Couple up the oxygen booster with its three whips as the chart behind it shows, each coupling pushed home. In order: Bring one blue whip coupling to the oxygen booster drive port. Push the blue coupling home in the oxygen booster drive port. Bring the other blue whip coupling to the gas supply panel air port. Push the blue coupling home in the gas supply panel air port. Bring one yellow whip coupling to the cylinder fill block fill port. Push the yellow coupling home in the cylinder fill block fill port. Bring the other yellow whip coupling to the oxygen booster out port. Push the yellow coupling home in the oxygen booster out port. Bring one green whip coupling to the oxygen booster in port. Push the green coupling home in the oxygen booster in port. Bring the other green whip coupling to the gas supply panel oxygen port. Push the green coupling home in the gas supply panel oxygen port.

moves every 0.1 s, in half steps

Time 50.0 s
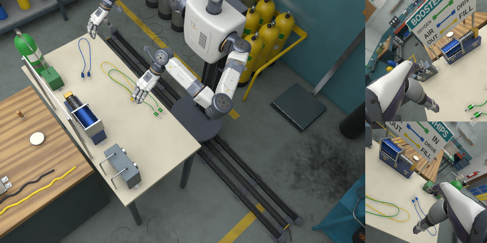C562 R400810542500600500425500433096t515488623i521606624m504606625r487607622l472604602e450764635 L468798438500600500575500566096t515512623i521394624m504394625r487393622l472396602e551774407

hold
R500506500 L500506500
R500520500e500518500 L500520500e500518500
R500536500e500536500 L500536500e500536500
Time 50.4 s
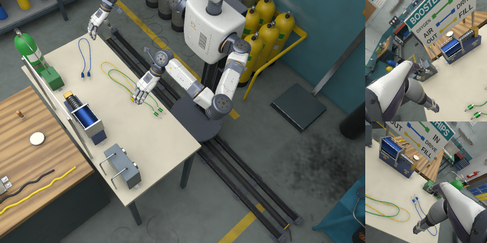C562 R400812542499600500425500433096t515488623i521606624m504606625r487607622l472604602e450765635 L468800438500600500575500566096t515512623i521394624m504394625r487393622l472396602e551776407

R500546500e500542500 L500546500e500546500
R500546500e500536500 L498546499e500544500
R500538500e500532500 L500540500e500536500
R500530500e500532500 L500530500e500530500
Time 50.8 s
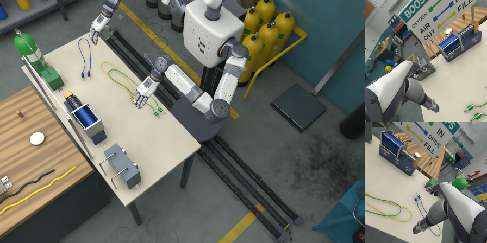C562 R400822542500600500425500433096t515488623i521606624m504606625r487607622l472604602e450773635 L468810438500600500575500566096t515512623i521394624m504394625r487393622l472396602e551785407

R500530500e500532500 L502530501e500530500
R500530500e500534500 L500528500e500530500
Re500530500 L500516500e498522499
R500504500
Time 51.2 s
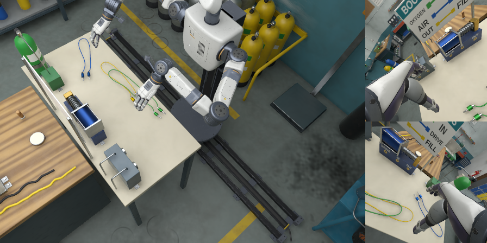C562 R400827541500600500425500433096t515488623i521606624m504606625r487607622l472604602e450780635 L468815438500600500575500566096t515512623i521394624m504394625r487393622l472396602e551791407

hold
L500500500
hold
hold
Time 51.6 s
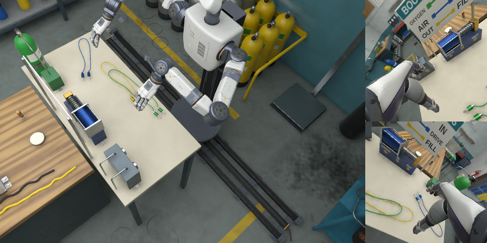C562 R400827542500600500425500433096t515488623i521606624m504606625r487607622l472604602e450781635 L468815438500600500575500566096t515512623i521394624m504394625r487393622l472396602e551792407

Ri499500500m500496500
Ri497500500m500476497r500484501l500495502
Ri496500500m501449480r500456492l502471507
Ri495500500m502444456r502437465l506442492
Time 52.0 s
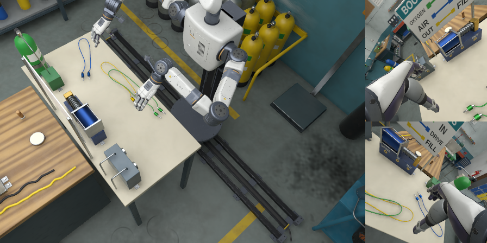C562 R400827542500600500425500433083t515488623i518605624m505568615r487576619l473587608e450781635 L468815438500600500575500566096t515512623i521394624m504394625r487393622l472396602e551792407

Rm502465456r503451448l507441464
Rm501487472r502477457l505466455
Rl501492465
Rm500499495l500500488
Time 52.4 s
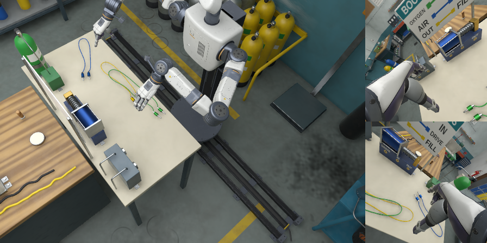C562 R400827542500600500425500434072t515488623i515605624m506544578r490539571l478539565e450781635 L467815438500600500575500566096t515512623i521394624m504394625r487393622l472396602e551792407

Rr500500498l501500498
Rr500501496l501500498
hold
hold
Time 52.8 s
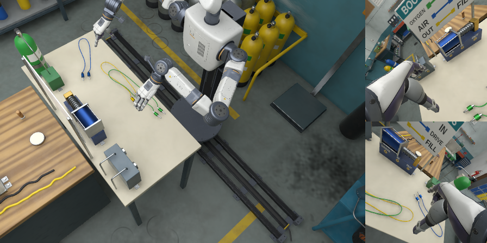C562 R400827542500600500425500433072t515488623i515605624m506544574r490540567l479539561e450781635 L468815438500600500575500566096t515512623i521394624m504394625r487393622l472396602e551792407

Rl500500499
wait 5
R492508500498502499500t500511502i500483502 L512500495
R482520499495502496500 L524500488
R467536499490504493500t500512501i500485501 L544500477
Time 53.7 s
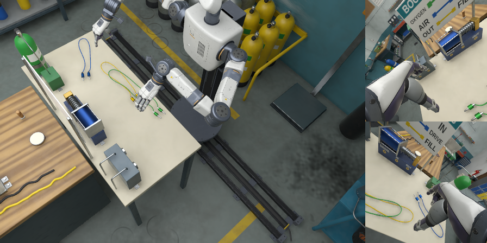C562 R398829541501600498425500434057t515496625i515592626m506544574r490540566l479539560e450782635 L470815436500600500575500566096t515512623i521394624m504394625r487393622l472396602e554792406

R452548499486506490500t500510500i500490500 L561500469
R438562497483508487500t500509500i500490500 L580500460
R430572497481508486500t500510500i500489500 L590500454
R426578498481508486500t500510500i500489500 L596500452
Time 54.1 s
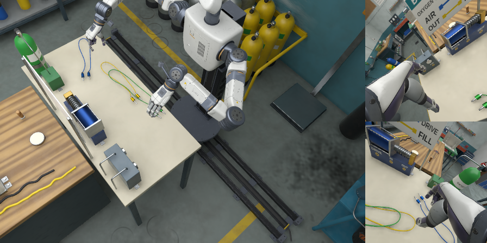C562 R386842540510598486421499438039t515507625i515580626m506544574r490540566l479539560e446792632 L486815428500600500575500566096t515512623i521394624m504394625r487393622l472396602e572794403

R426580498479510486500t500509500i500489500 L596500452e618498500
R426578498479510486500t500508500i500494500 L594500454e622492509
R425576500481510486500t500509500i500495500 L594498454
R427574500481510486500t500510500 L594500454
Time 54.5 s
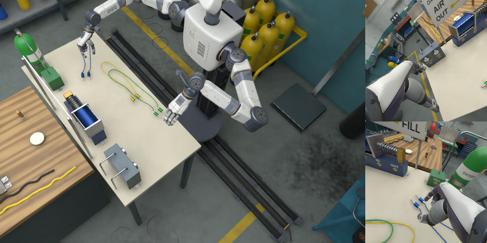C562 R370859539520593470417499444024t515518625i515570626m506544574r490540566l479539560e441812623 L507815418500600500575500566096t515512623i521394624m504394625r487393622l472396602e600793404

R430574499479510486500t500508498i501488497m500500499r500500499l500500499 L595500452
R434568498477510487500t500504499i500499499m500499500r500501500l500500499 L597500450
R442558498477510487500m500499500r500501500l501500500 L596500452
R454542500480510488500m500500501r500500501 L594500454
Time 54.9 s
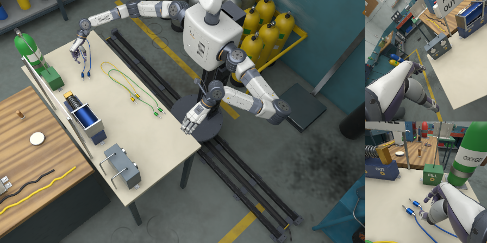C562 R356873538528584453414500450014t515525624i516566625m506543574r490541566l479539559e438827608 L529815407500600500575500566096t515512623i521394624m504394625r487393622l472396602e627791416

R465530500484508491500 L592500453
R477520502487506494500 L584500459
R485514500493504496500 L572500466
L548500476e535494539
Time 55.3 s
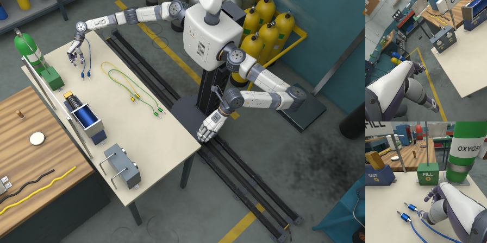C562 R351878538530577443411500454015t515525624i516568625m506543575r490540567l479539560e435831598 L547815398500600500575500566096t515512623i521394624m504394625r487393622l472396602e644787431

L530500483e517500521
R498500501500500500500 L513500491e511500511
L505500497e503502503
R500500500
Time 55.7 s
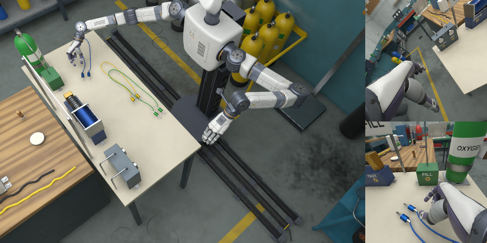C562 R350878538530577443411500454015t515525624i516568625m506543575r490540567l479539560e435831597 L551815396500600500575500566096t515512623i521394624m504394625r487393622l472396602e647787434

hold
hold
hold
hold
R504506493500508500500
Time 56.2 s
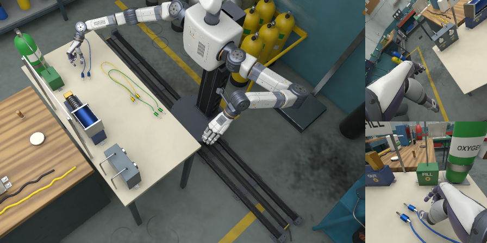C562 R350878538529577443411500454015t515525624i516568625m506543575r490540567l479539560e435831597 L551815396500600500575500566096t515512623i521394624m504394625r487393622l472396602e647787434

R511514482500516500500
R519522468500524500500
R524526459500530500500
R523532461500528500500
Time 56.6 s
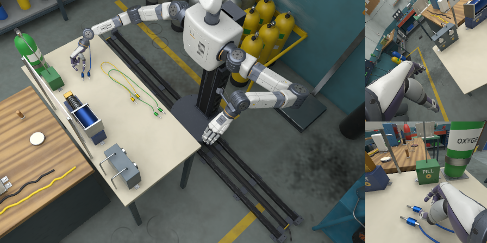C562 R354883530518577439404500472015t515525624i516568625m506543575r490540567l479539560e440834604 L551815396500600500575500566096t515512623i521394624m504394625r487393622l472396602e647787434

R519532470499520502500
R510532480498510499500
R503530488
R502524494500500500500
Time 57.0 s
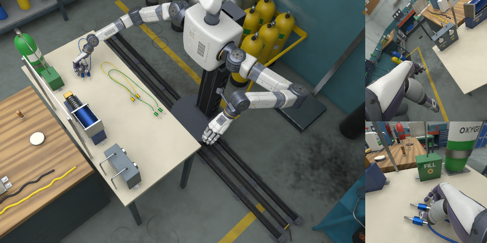C562 R356890526514576437402500478015t515525624i516568625m506543575r490540567l479539560e442836605 L551815396500600500575500566096t515512623i521394624m504394625r487393622l472396602e647787434

R501516498
R500508500
Rt499501500
R501508498t499508499i500493499m500500498r500500498l500500499
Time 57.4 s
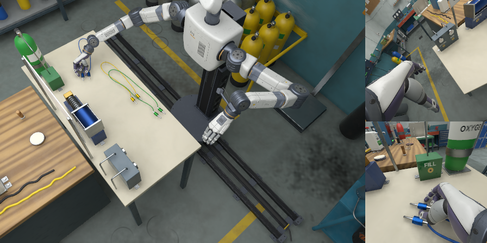C562 R356891526514576437402500478015t516525624i516568625m506544575r490540567l479539560e442837604 L551815396500600500575500566096t515512623i521394624m504394625r487393622l472396602e647787434

Rt500515496i501486496m500500497r500500497l500500497
Rt501524492i503478492m500500497
Rt501523492i503479492m500500497r500500497l501500497
Rm500500497r500500497l501500497
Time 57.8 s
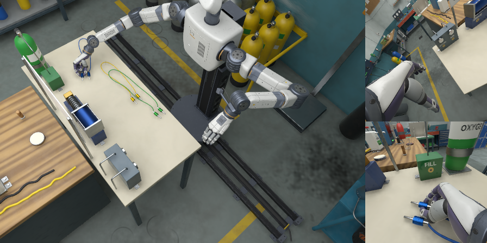C562 R356891526514576437402500478003t517534622i516560623m506544571r490540563l479539556e442838604 L551815396500600500575500566096t515512623i521394624m504394625r487393622l472396602e647787434

Ri503480493m500500497
Rt501522492i504479492m500500497r500500497l500500498
Rm500500497r500500497l500500498
R501504502
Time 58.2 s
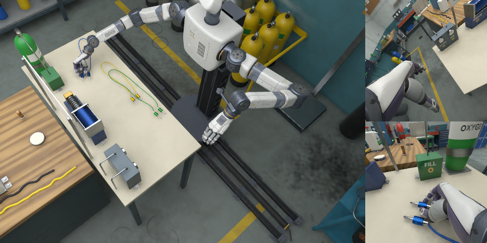C562 R356891526514576437402500478003t517534623i518561624m506544567r490540559l479539553e442838604 L551815396500600500575500566096t515512623i521394624m504394625r487393622l472396602e647787434

R501498502500502500500m500500497r500501497l500501498
R500490500500504500500
R498474499500508500500t500518493i500481492m500500497
R499458498500514500500t501510497i499489496m500501498r500501499l500501499 L500500500
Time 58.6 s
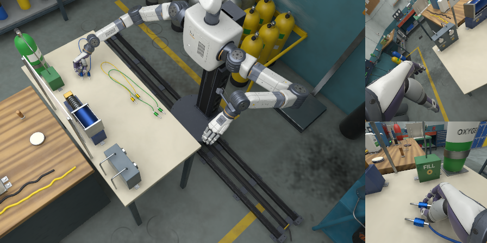C562 R356887526511576436401500483003t515534623i516561624m506544564r490541557l479540552e442836606 L551815396500600500575500566096t515512623i521394624m504394625r487393622l472396602e647787434

R499448496500520500500t502506498i499492497m500501498
R496446493500522500500t502507498i501493498m500501499r500501499l500501499
R494448490500524500500r499501499
R492454492500524500500t501510498i501491498r499502499
